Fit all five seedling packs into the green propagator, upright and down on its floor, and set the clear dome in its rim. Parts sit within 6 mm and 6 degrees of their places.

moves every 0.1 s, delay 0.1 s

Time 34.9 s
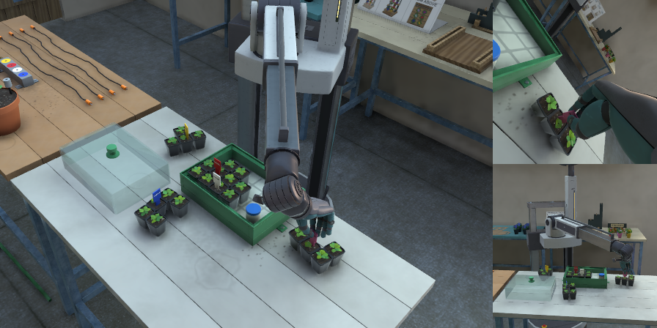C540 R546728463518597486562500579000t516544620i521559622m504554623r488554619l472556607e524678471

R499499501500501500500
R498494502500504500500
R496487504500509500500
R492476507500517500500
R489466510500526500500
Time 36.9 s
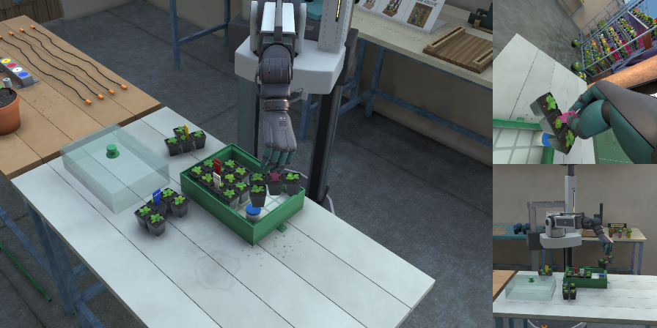C540 R523694486479597491531498405000t516543620i521559622m504553623r488553619l472555607e523649541

R485500511500538502500
R486500510500535501500
R487500508500529501500
R491500506501521502500
R494500503501513502500
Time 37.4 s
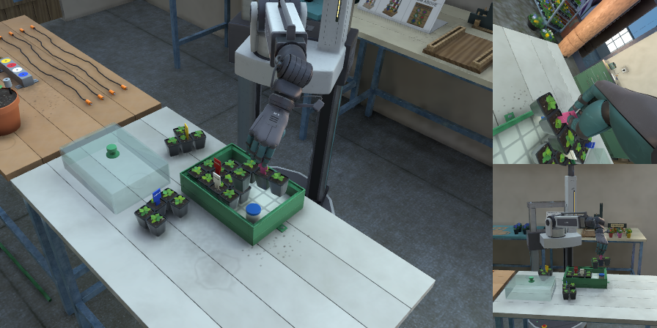C540 R515694493478597505462496408000t516543620i521559622m504553623r488553619l472555607e532649542

R497500501501506501500
hold
Rt498509496
hold
B499499500
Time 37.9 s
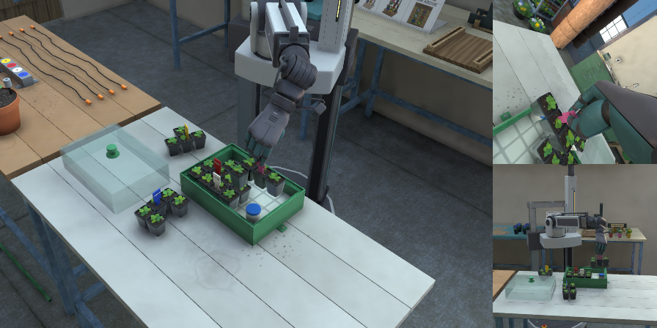C540 R515694494477597508454497411000t516543620i521559622m504553623r488553619l472555607e534649541

R498500500 B494495500
B484488500
B473480500
B465472500
B458467501
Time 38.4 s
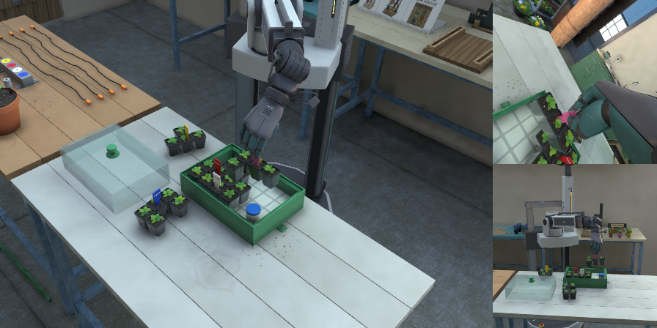C540 R511694502477597508454497411000t516543620i521559622m504553623r488553619l472555607e531649549

B455466501
B456467499
B460469499
Rm501491495 B467473500
B475480500
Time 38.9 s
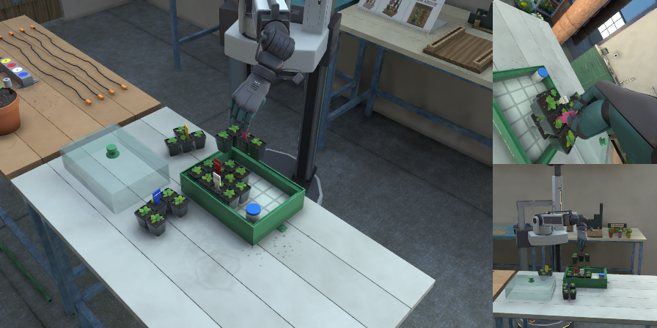C540 R503694533477597508454497411000t516543620i521559622m504553623r488553619l472555607e524650577

B486489500
hold
hold
hold
hold
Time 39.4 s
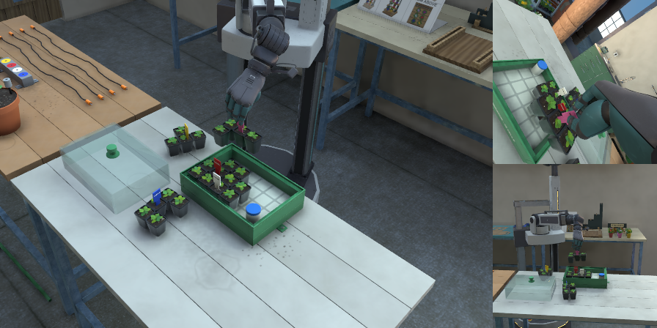C540 R501694539477597508454497411000t516543620i521559622m505553622r488553619l472555607e521650585

hold
hold
hold
R499503499500500501500
R499506500500500502500
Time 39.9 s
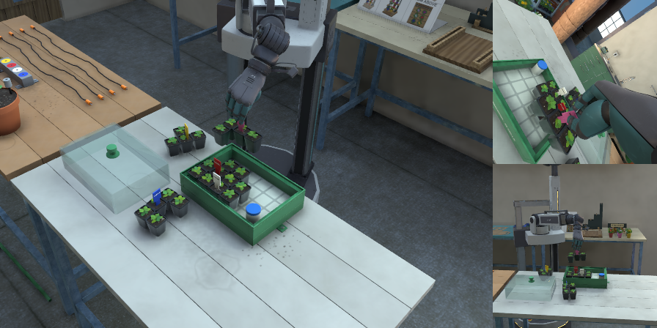C540 R502694539477597508454497411000t516543620i521559622m505553622r488553619l472555607e521649586

R500512500500500503500
R500517499500500503500
R500522499500500502500
R499526500500500501500t499508497
R499527500
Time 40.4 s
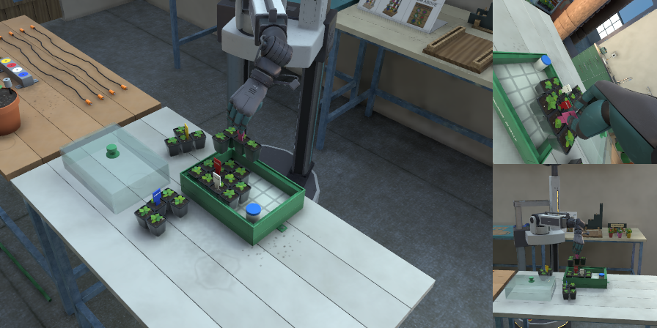C540 R502702539473596508455495411000t516543620i521559622m505553622r488553619l472555607e523657586

R499527500
R499525500
R499522500
R499518500
R499513500
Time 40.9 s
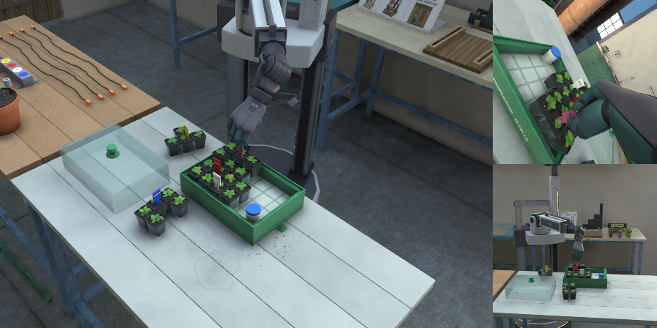C540 R502717539472596508455495411000t516543621i521558622m505553622r488553619l472555607e524668586

R499509500
R499505500
R499503500
R498502500
hold
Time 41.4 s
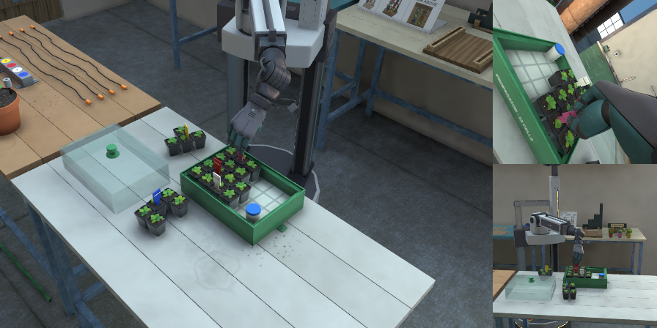C540 R502721539472596508455494411000t516543621i521558622m505553622r488553619l472555607e524672586

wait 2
Rt499505498i500497499m500495498
Rt500501500i500501500m500499500
R499500499t500499500m500501500r500501500l500501500
hold
Rt500499500i500501500m500501499r500502500l500502500
R499499500t500499500r500502500l500502500
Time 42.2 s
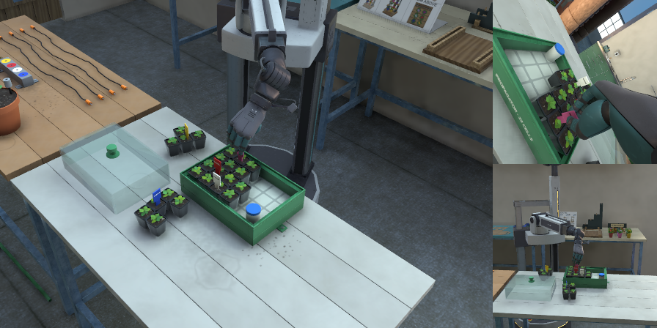C540 R502721539472596508455495411001t516542621i521560622m505554623r488554619l472555607e524672586

R499495500t500494500i500505500m500505500r500506500l499506500
R497490499500499500500t499488500i500511501m500512500r500507500l500510501
R491480495500495499500t499487501i500512501m499512501r500511500l499512501
R482471491500489497500m499509500r500509500l500509500
R470468485499482496500r500507500l501505500
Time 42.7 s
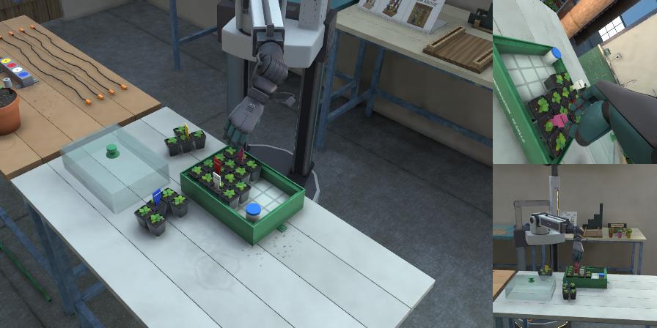C540 R500714537473596507460495409025t515529621i521571623m505567623r488564619l471568608e522668586

R460470480499475494500t500498500i500501500
R452478475501470493500i500499500
R446487472501467492500i500498500
R444498470501465492500i500497500
R444508470502465493500i500497500
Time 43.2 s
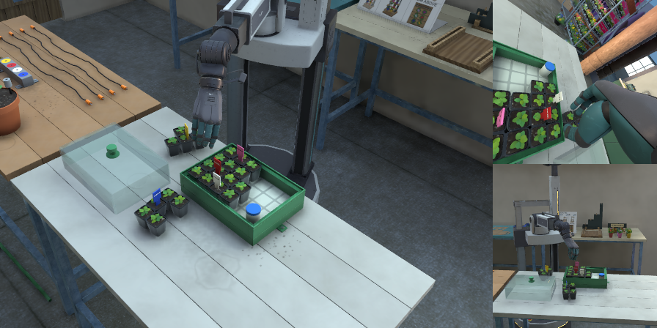C540 R476702525484599497512498401029t515527622i521572623m504569623r487569619l472571608e489656579

R445520470503466493500l500501500
R446529471504466493500
R452532474504469494500
R460530478503475496500
R472523485503483498500l500499500
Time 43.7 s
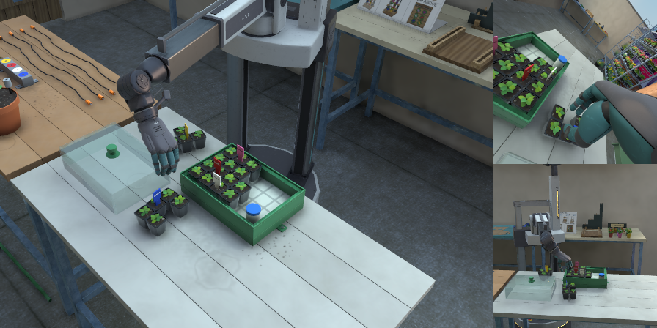C540 R451713511498600497564499423028t515527622i521569623m504569623r487569619l472572608e443665553

R484513491502489499500
R493505497l500500499
Rl500501500
hold
hold
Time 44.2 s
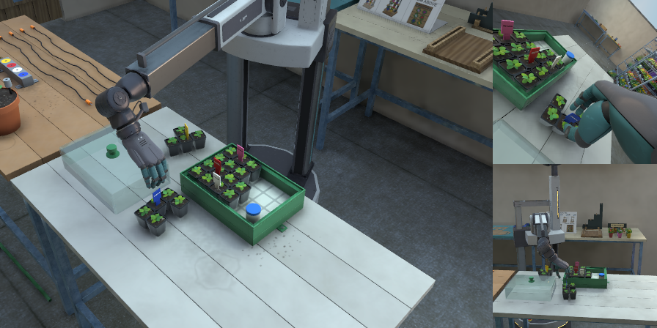C540 R443720506500600500577500436028t515527622i521569623m504569623r487569619l472572608e431671542

Rl500499500
hold
hold
R500500500
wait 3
B506504500
B515510500
B519513500
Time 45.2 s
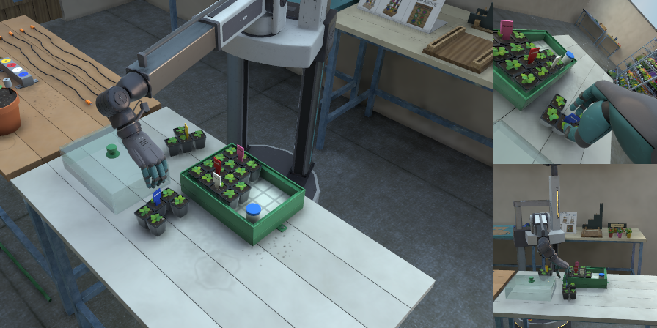C540 R443720506500600500577500436028t515527622i521569623m504569623r487569619l472571608e432670541

B513509500
hold
hold
hold
hold
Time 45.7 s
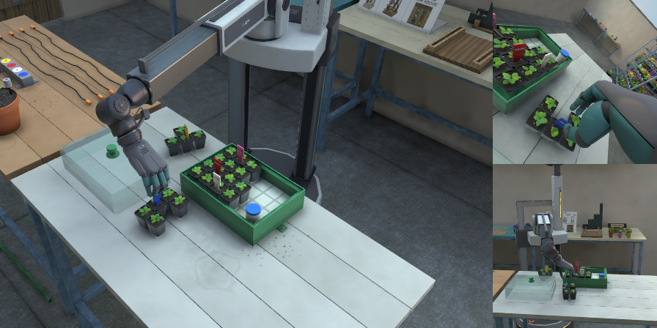C540 R444720499500600500577500436028t515527622i521569623m504569623r487569619l472571608e433670535

hold
hold
hold
R499503500t500501500i500499500m500499500r500498500l500499500
R499508500t500504500i500496500m500496500r500495500l500496500
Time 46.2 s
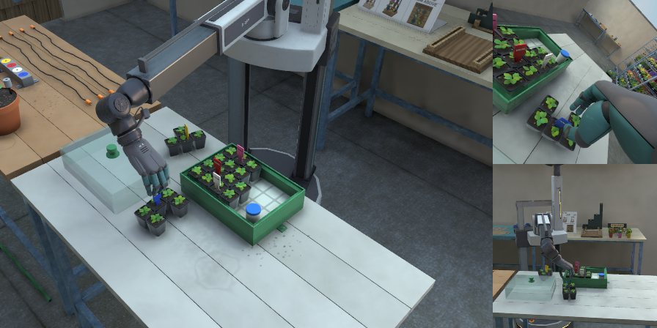C540 R444720499500600500577500436028t515527622i521569623m504569623r487569619l472571608e433670535

R500513500r500495500
R500517500t500504500i500496500m500496500r500495500l500497500
R500515500t500504500i500496499m500496500r500495500l500495500
R499510500i500496499m500496500r500495500l500494500
R499504500t500503500m500496500r500495500l501493500
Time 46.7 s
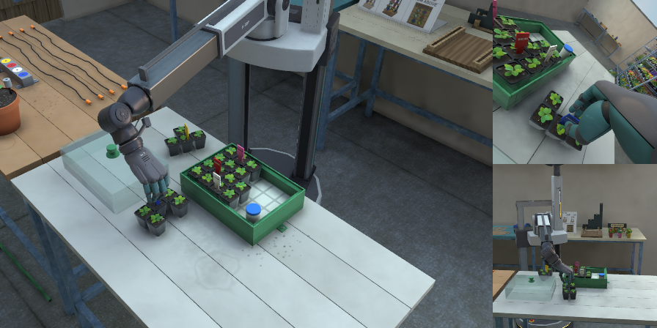C540 R444728499500600500577500436016t515532622i521563622m504563623r487561619l472565608e433677535

Rt500503500i500500501m500496500r500495500l501494500
R500500500t500504500m500496500r500495500l500494499
Ri500499500m500496500r500495500l500494499
Rt499504500i500496499m500496500r500496500
Rt499504500m500496500r500497500l500499500
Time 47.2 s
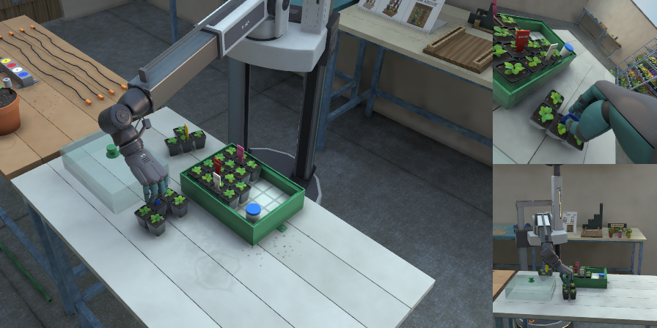C540 R444728499500600500577500436008t516537622i521562623m504557623r487554620l472555607e433678535

Rt500504500i500499500m500496500
Rt500499500m500496500l500499500
Rm500501500
Ri500498500
Ri500496499
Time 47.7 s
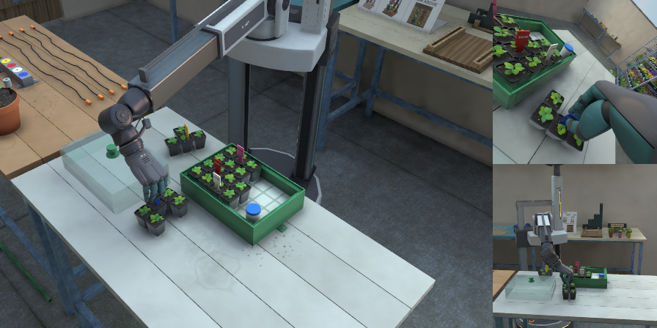C540 R444728499500600500577500436005t515537622i521560622m504555623r487552620l472553607e433678535

Ri500495499
Ri500496499
Ri500497499
Rt500503499i499500500m500499500
Rt501510497i500497499m500497499r500498500l500499500
Rt502516494i500493498m500495498
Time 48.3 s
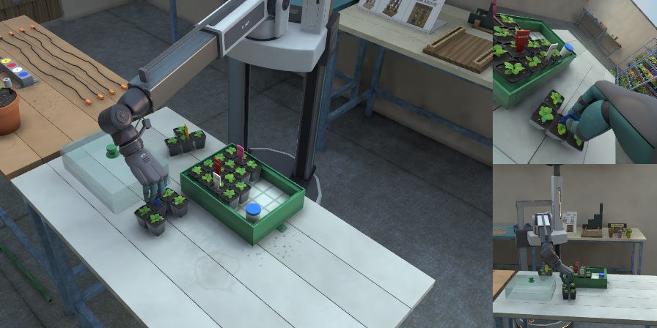C540 R444728499500600500577500436002t515538622i521555621m504555623r487552620l472553607e433678535

Rt502517493i500491497m500495498
Ri499491497m500494497l500499500
Rt502516493i499490496m500493497r500499500l500498500
Ri499491497
R499496500
R499490500
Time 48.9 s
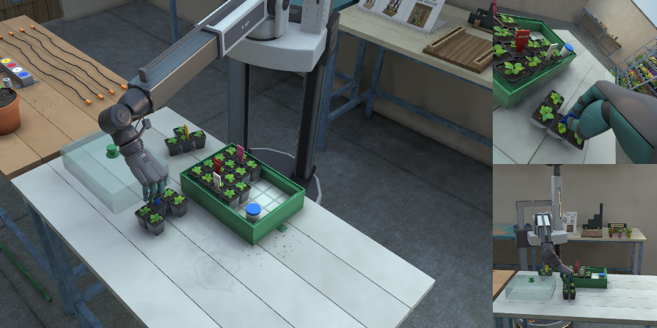C540 R444728499500600500577500436000t515541621i521553621m504554623r487549620l472551606e433678535

R500480500
R502470500500501500500
R510462502500506500500
R519456504499512499500
R532454506499520499500
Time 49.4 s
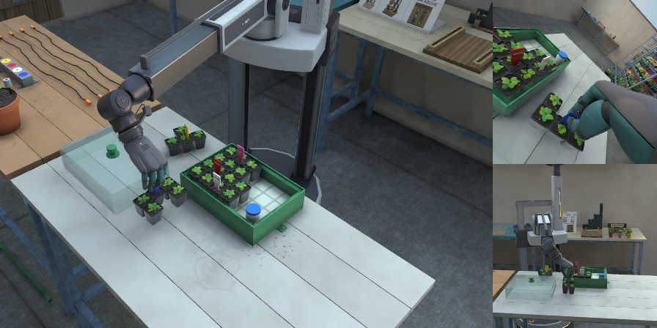C540 R446716499500600500574500433000t515541621i521553621m504554623r487549620l472551606e436666536

R544453508499527499500
R552454510499532499500
R555458511498534499500
R557465511497535499500
R557475512498535500500
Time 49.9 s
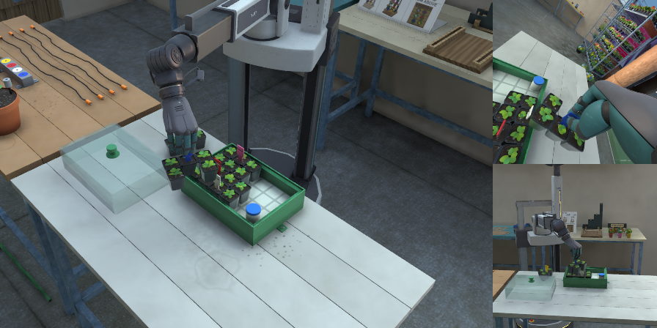C540 R471691504501600497531497405000t515541621i521553621m503554623r487549620l472551606e467646553

R557489512498534500500
R558502511498535500500
R558515511498535500500
R558526511498535501500
R552530510498531501500
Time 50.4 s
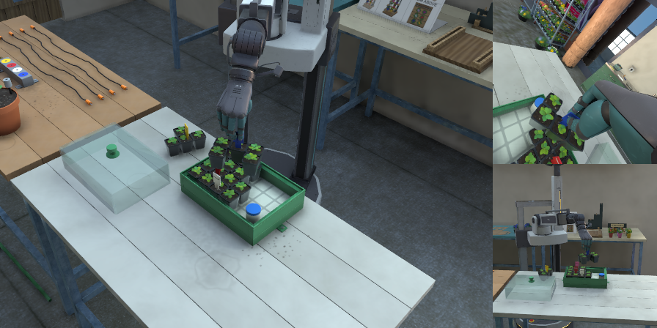C540 R503688510497600493466493406000t515541621i521553621m503554623r487549620l472551606e512645565

R543529508498527501500
R530521506499520500500
R519512503500512500500
R509505501501506500500
hold
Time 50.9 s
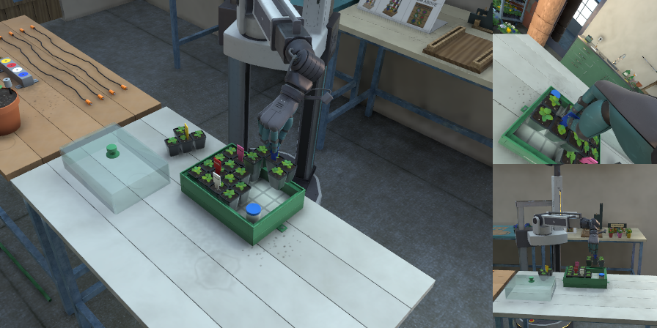C540 R524700514493599492430490429000t515541621i521553621m503554623r487549620l472551606e540656564

hold
hold
hold
R498500500
R497500500
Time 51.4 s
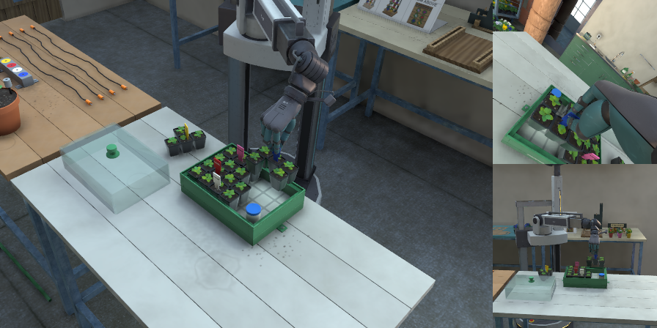C540 R525701514493600493428490431000t515541621i521553621m503554623r487549620l472551606e542656564

hold
hold
R499502500499500500500
R500505500498500501500
R500510501497500501500
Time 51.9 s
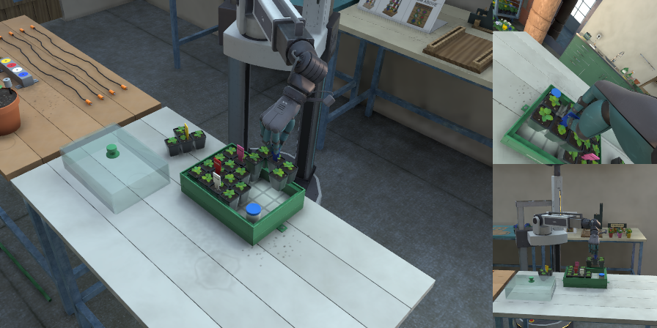C540 R525701514493599493428490431000t515541621i521553621m503554623r487549620l472551606e541657564

R499516501497500501500
R499521501
R499524500
R499524500t501516493i499490496m501493497
R498520500
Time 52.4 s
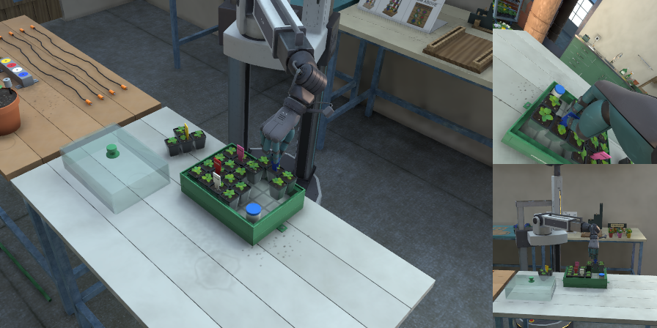C540 R525710515491599489428486432000t515541621i521553621m503554623r487549620l472551606e542666566

R498516500
R499512500
R499508500
R499505500
R499503500
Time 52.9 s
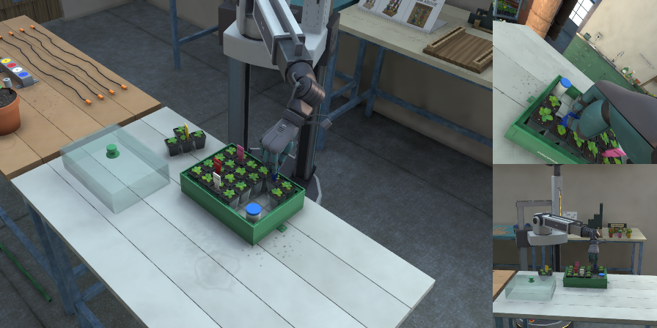C540 R525720515491599489428486432000t515541621i521554621m504554623r487549620l472551606e542673566

R499502500
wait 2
Rt501508497i500495498m500496498
R499499499t500499500i500499500m500499500
Ri500501500m500501500r500501500l500501500
hold
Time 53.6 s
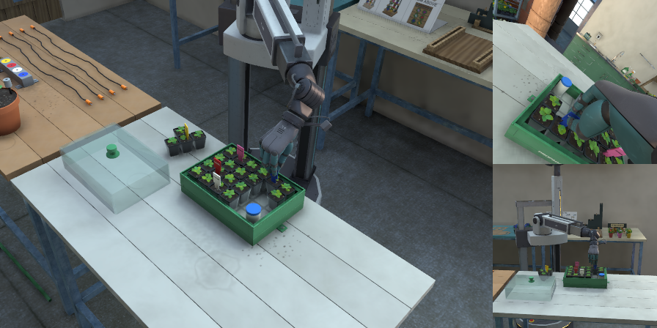C540 R525721515491599489428486432000t515541621i521554621m504554623r487549620l472551606e542674566

Rt500500499i500501500m500501500r500502500l500502500
Rt500499500i500501500m500501500r500502500l500502500
R499495500499500500500t500495500i500505501m500505500r500506500l500505501
R498489500498499500500t500491500i500509501m500510499r500509500l500509501
R497482500497499499500t500489500i500512501m500512499r500516500l500518501
R495477501496497499500m500509500r500513500
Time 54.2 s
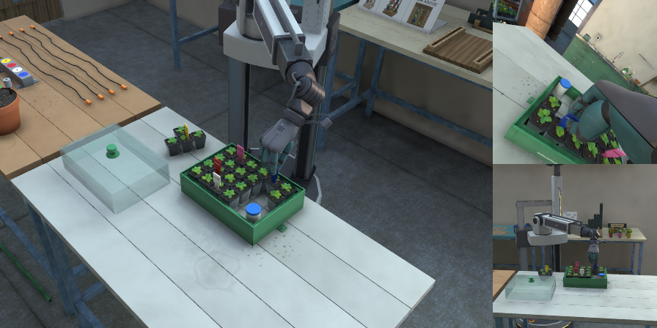C540 R525719514491599488429485432011t515535621i521560622m504560623r487555620l472556607e542672567

R486482503497491500500l500509500
R475489504498483500500r500504500
R462495507499472500500l500501500
R453499510501464501500
R451500513503463503500
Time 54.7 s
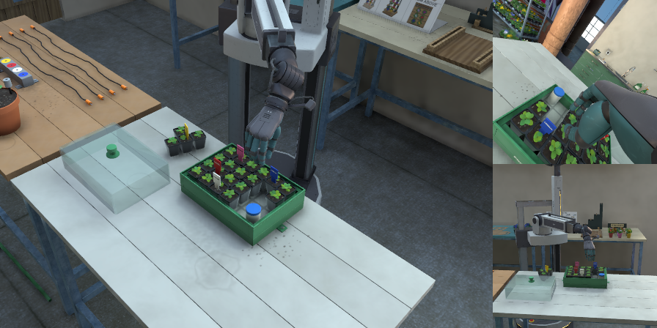C540 R518711516495598482444483419027t515527621i521569623m504569623r487569620l472571608e526667576

R452500515504463503500
R454500518505461504500
R454499521505457505500
R457499524505456506500
R460499528506457507500
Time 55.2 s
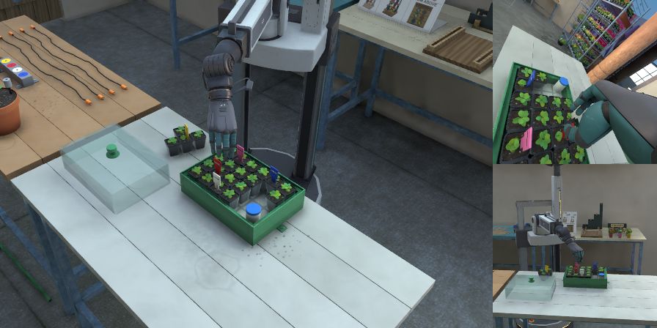C540 R490711526499599489522489403028t514526621i521569623m504569623r487569620l472571608e488665582

R464500532506457508500
R466501536506456508500
R469501539507456508500
R471501542508456509500
R475505545507457508500
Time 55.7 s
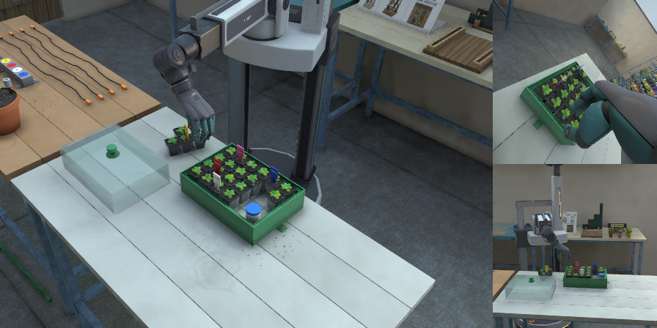C540 R470711545490599493586505450028t514526621i521569623m504569623r487569620l472571608e461661580

R478511549507456507500
R482517548507460506500
R486521544507465505500
R490518533506474503500
R494511521505484501500
